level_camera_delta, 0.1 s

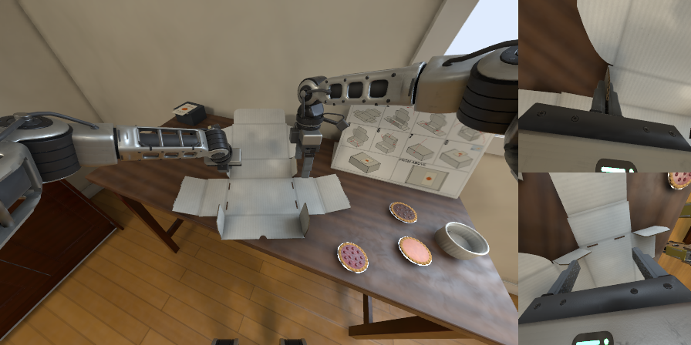R 132 366 393, 0 99 -16, 1 -16 -99, 95. L -114 443 467, -1 86 52, 100 0 2, 2. Base. Head 0 46. Camera 495, 0 72 70, 100 0 0

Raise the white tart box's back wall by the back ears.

R500500500 L501498489524501501498 B500500500
